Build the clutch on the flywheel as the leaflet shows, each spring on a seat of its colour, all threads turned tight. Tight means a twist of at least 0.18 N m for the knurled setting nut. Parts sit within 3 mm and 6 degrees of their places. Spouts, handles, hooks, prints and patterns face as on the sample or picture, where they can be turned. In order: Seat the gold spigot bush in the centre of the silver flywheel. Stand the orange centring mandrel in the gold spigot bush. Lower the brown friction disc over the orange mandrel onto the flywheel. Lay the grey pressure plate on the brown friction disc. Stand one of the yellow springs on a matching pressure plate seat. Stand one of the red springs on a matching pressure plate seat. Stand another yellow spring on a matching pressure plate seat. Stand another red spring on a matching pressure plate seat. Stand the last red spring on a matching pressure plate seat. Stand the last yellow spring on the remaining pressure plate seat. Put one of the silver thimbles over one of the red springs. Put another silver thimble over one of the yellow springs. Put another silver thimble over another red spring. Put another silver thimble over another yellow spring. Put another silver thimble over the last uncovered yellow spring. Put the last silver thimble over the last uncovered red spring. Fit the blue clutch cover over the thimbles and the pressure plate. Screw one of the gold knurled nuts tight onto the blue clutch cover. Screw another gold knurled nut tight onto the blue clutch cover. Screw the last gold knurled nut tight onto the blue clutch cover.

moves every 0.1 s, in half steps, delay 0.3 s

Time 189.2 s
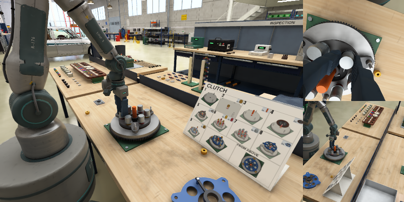C525 R458602428500600500440500580030e416463388

hold
hold
hold
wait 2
R497496501
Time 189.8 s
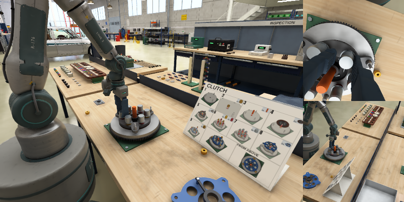C525 R458603428500600500440500580040e416463388

R497492501
R497478501
R501464496
R518450474
R535446449500498500500
R553458428500496500500
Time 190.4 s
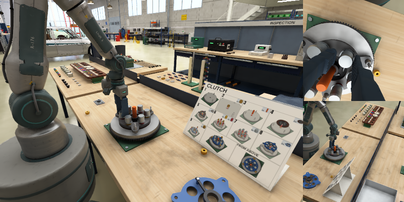C525 R458601428500600500440500580040e415462387

R564478414500496500524
R569492408500496500500
R569498406498494499500
R569502406498494499500
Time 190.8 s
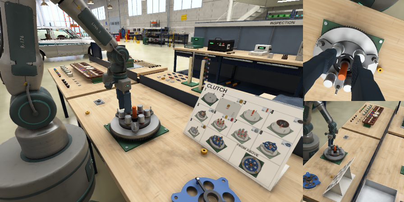C525 R463592422500600500439500579040e410460379

R569504406498494499500
R569506406
R569508408497496497500
R569510408497494497500
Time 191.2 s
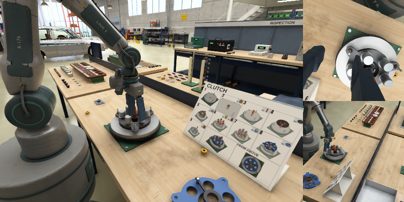C525 R479591401499600501435499576064e415461376

R569512408496494499500
R569512408498494499500
R569514408498494499500
R569516408
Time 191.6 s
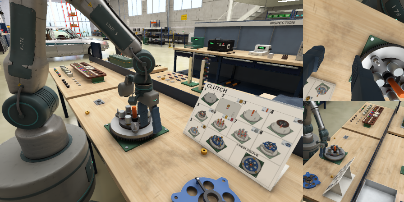C525 R492592385500600502433499574064e425463373

R569518408498496499500
R568518410498494499500
R568518410496494499500
R567522411496496499500
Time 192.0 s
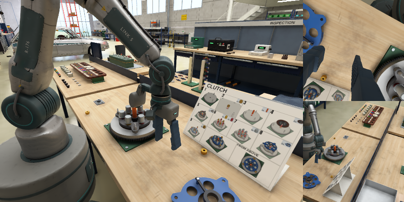C525 R508595363500600501430499571064e437468367

R567524411499496497500
R566530415499494497500
R560532421
R543532443498496499500
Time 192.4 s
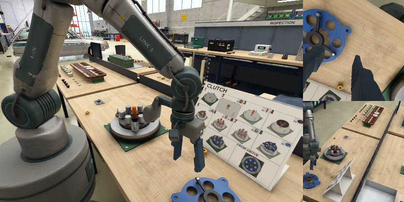C525 R522599345499600501427499569064e450475359

R525526464
R509514486
R501504496
hold
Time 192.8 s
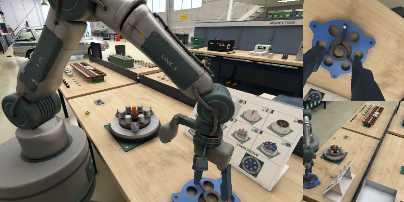C525 R535606329499600501425499566064e462485350

hold
hold
hold
R499496504
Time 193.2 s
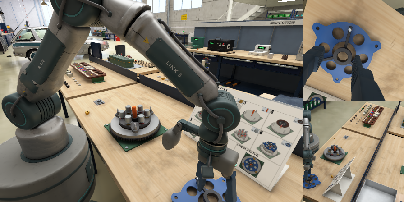C525 R536608327500600501425499566064e463487349

R498496506
hold
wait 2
R498508499
R498520499
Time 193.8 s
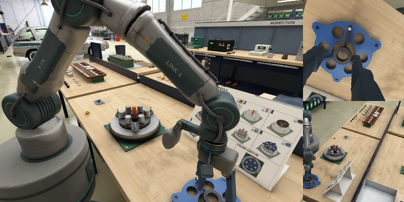C525 R536608327500600501425499566064e463486349

R498538499
R498548499
R498544499
R498528499
R497514501
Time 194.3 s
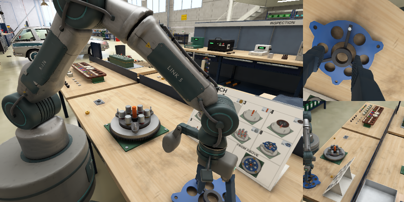C525 R536612327500600501425499566064e465488348

R500504500
hold
hold
hold
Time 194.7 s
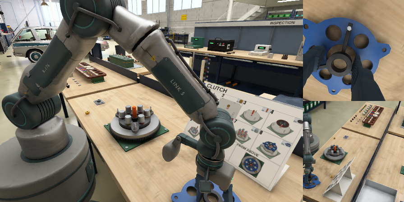C525 R536620327500600501425499566064e468492347

R497496501500500500460
R497496501500500500460
R497498501501500498460
R497498501499500497460
R497498501498500499490
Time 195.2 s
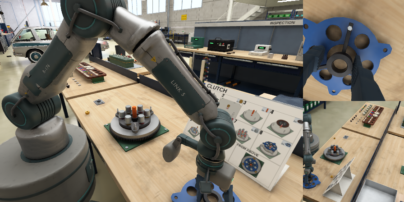C525 R537620327500600501425499566064e469492347

R497498501498500499490
R497498501498500499490
hold
hold
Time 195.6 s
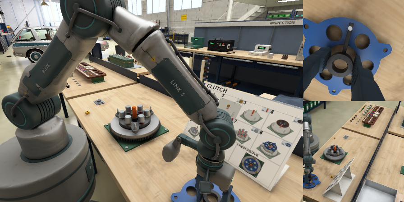C525 R537620327500600501425499566051e469492347

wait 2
R496482505
R491464514
R476444538501502498500
R458432564501504498500
R448432581499504497500
R443438588500504500500
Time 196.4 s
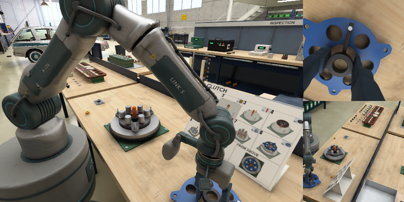C525 R536617328499600500425499566051e467490348

R443446590502506501500
R442450592502506501500
R439454593500504500500
R439456593500504500500
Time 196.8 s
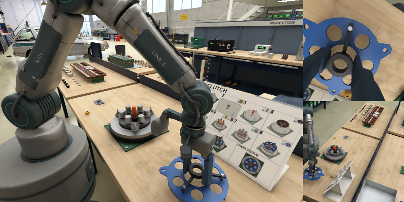C525 R526605343501600500427500568051e455478357

R439456593502506501500
R441458596502506501500
R441460596502504501500
R438464597500504500500
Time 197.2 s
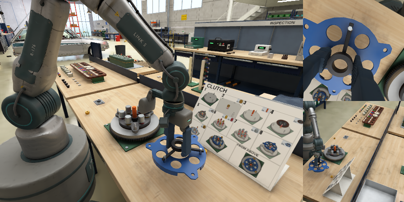C525 R514596362500600500430500571051e442470366

R438466597500506500500
R438468597503506499500
R438470597503504499500
R438472597502504501500
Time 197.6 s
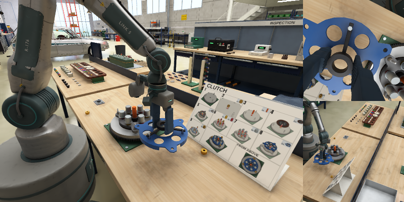C525 R502589381500600500433500574051e429464373

R437476599502506501500
R437480599502506501500
R437488599502506501500
R440496598502504501500
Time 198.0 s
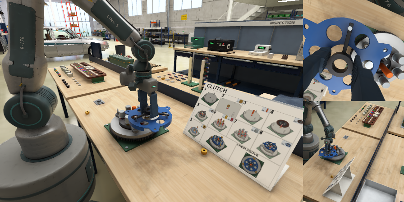C525 R489584401500600500435500576051e418462377

R445520589502504501500
R452540574502504501500
R472546543
R488538515
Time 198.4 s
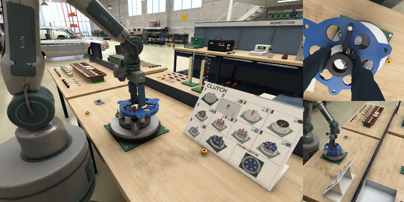C525 R477582421500600500439500579051e413461380

R498522499
hold
hold
hold
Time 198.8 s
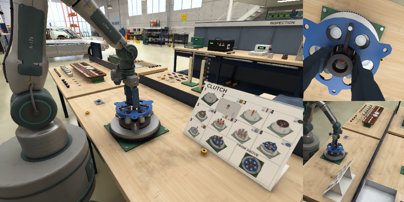C525 R470592431499600501440499580051e417462386

hold
hold
R499496496
hold
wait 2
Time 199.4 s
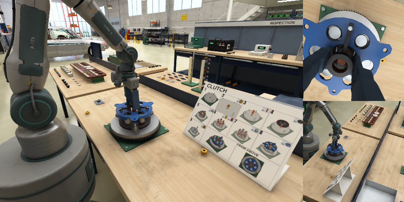C525 R470593431499600501440499580051e418463387

R499500497
R499508497
R499512497
R499508497
R499502497
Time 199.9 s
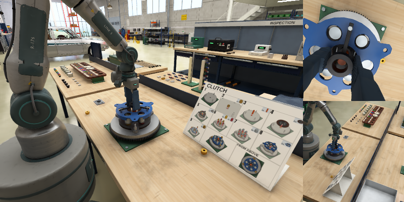C525 R470593431499600501440499580051e418463387

hold
hold
hold
R498508499
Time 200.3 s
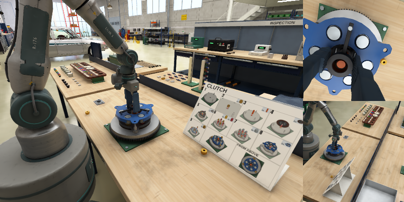C525 R470596431499600501440499580051e420463388

R498520499
R499526497
R501520498
R499508497
hold
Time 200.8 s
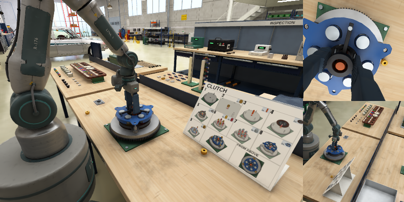C525 R470599431499600501440499580051e421464389

R499496497501500498500
R499496497
hold
R499498497500500500510
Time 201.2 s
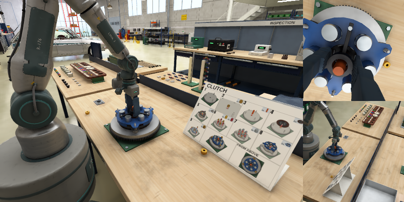C525 R470602431499600501440499580051e423465391

R499498497500500500503
hold
hold
R499498497
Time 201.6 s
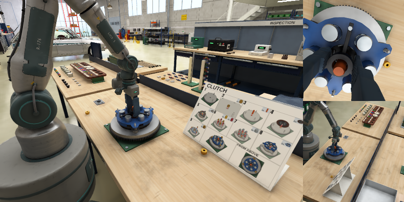C525 R470602431499600501440499580051e423465391

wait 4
R498496499
R497492501
R497478501
R497460501
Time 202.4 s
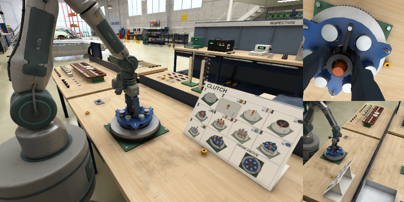C525 R470602431499600501440499580054e423465391

R494432504500494500500
R489416513500482500500
R477436530500460500500
R464472547501442503500
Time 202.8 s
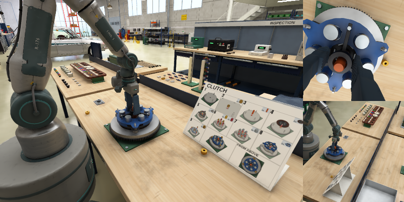C525 R470598431499600501440499580054e421464389

R459504556501430503500
R458518557501428503485
R457530557501428503500
R457538555501430504500
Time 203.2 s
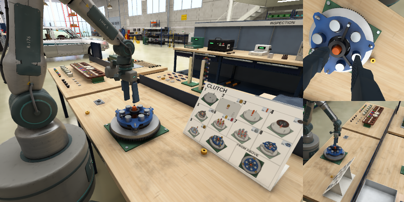C525 R467586435500600501426499567054e414462385

R457548555501430504500
R460556554501432503500
R461572550501436503500
R466580541501446503500
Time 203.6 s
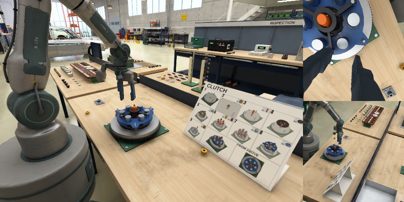C525 R457592449497600500401497515039e416464394

R479570524501466503500
R490546509502484501500
R496522499
hold
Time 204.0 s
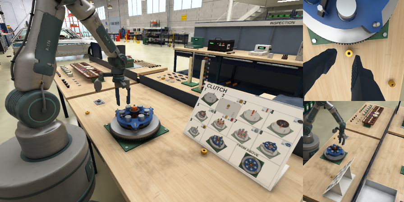C525 R450607460496600498405495470039e421470409

hold
hold
R498508499
R498520499
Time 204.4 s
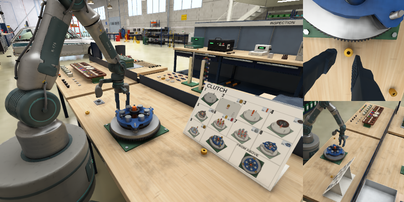C525 R449614461495600498407495463039e423473414

R499536497
R499544497
R497540497502500501500
R499528497
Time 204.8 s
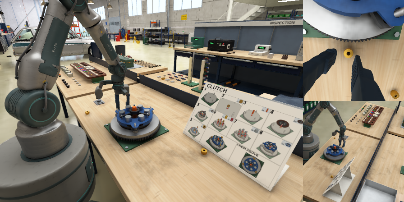C525 R449617461495600498407495463039e424474415

R501512498
R501504498500500500500
hold
hold
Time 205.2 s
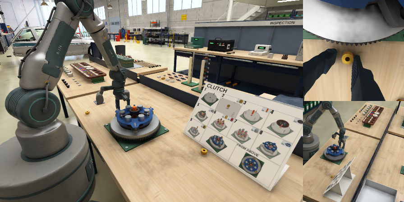C525 R448624461495600499407495463039e427478420

R500496500500500500461
hold
R499498497
hold
hold
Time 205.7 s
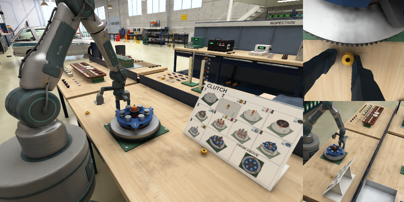C525 R449625461495600498407495463039e427478421

hold
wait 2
R503486499
R508470501
R528450504500504500500
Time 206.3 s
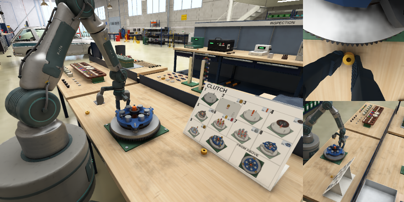C525 R449625461495600498407495463025e427478421

R549436507500510500500
R566430506500512500500
R574432501500514500500
R579434494500514500500
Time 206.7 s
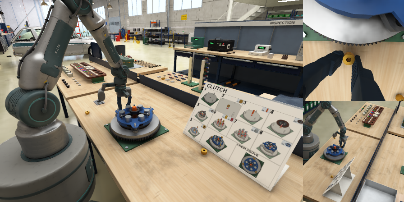C525 R451620462495600498407495464025e427476418

R579436486501514498500
R577440474501516498500
R577444463500516500500
R575452450500516500500
